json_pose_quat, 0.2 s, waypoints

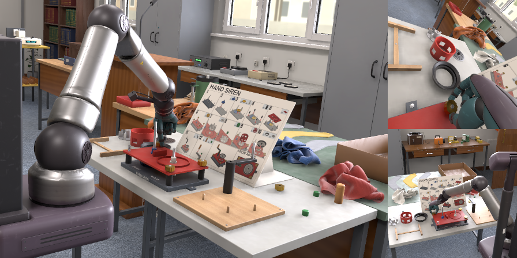R 569 372 60, 0 0 -100, 68 73 0, 7, tips 3 32 122, 18 63 124, 6 45 63, -10 43 56, -22 41 51. Base. Camera -333 -917 489, 61 75 -23, 78 -62 8
{"arm": {"position": [0.569, 0.372, 0.060], "rotation": [0.003, -0.364, -0.931, 0.000], "gripper": 0.007, "thumb": [0.003, 0.032, 0.122], "index": [0.018, 0.063, 0.124], "middle": [0.006, 0.045, 0.063], "ring": [-0.010, 0.043, 0.056], "little": [-0.022, 0.041, 0.051]}, "base": [0.000, 0.000, 0.000]}

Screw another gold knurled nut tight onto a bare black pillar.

{"arm": {"rotation": [0.002, -0.382, -0.924, 0.001], "gripper": 0.000, "thumb": [0.029, 0.078, 0.093], "index": [0.026, 0.018, 0.096], "ring": [-0.010, 0.044, 0.056], "little": [-0.021, 0.041, 0.051]}, "base": [0.000, 0.000, 0.001]}
